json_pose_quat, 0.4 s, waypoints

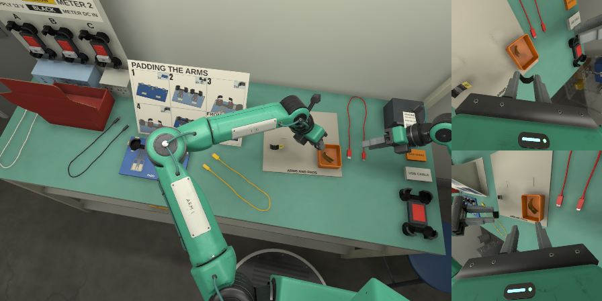R 601 -111 166, 0 62 -78, 24 -76 -61, 34. L 582 53 147, -1 -57 -82, -57 -68 47, 28. Base. Camera 145 271 996, 38 9 -92, 20 -98 -1
{"right": {"position": [0.601, -0.111, 0.166], "rotation": [0.329, -0.937, -0.114, -0.040], "gripper": 0.034}, "left": {"position": [0.582, 0.053, 0.147], "rotation": [0.286, 0.912, -0.284, 0.082], "gripper": 0.028}, "base": [0.000, 0.000, 0.000]}

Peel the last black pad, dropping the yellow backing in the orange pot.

{"right": {"position": [0.602, -0.052, 0.156], "rotation": [0.260, -0.930, -0.249, -0.070]}, "left": {"position": [0.574, 0.106, 0.144], "rotation": [0.262, 0.956, -0.133, 0.027], "gripper": 0.027}}
